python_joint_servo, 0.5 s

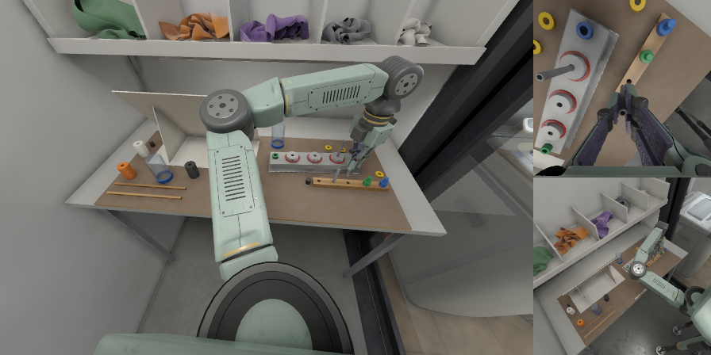R joints -24 107 80 100 72 97 -18, 659 -232 914, 0 0 -100, -87 -50 0, 7. Torso joints 577. Base. Head 5 49. Camera 234 6 1304, 66 5 -75, 8 -100 0
arm.servo_j([-0.424, 1.860, 1.388, 1.739, 1.250, 1.693, -0.311])
arm.gripper.move(0.007)
torso.move(0.577)
base.move(0.000, 0.000, 0.000)
head.move(0.082, 0.852)

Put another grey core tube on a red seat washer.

arm.servo_j([-0.540, 1.858, 1.372, 1.578, 1.274, 1.760, -0.046])
arm.gripper.move(0.008)
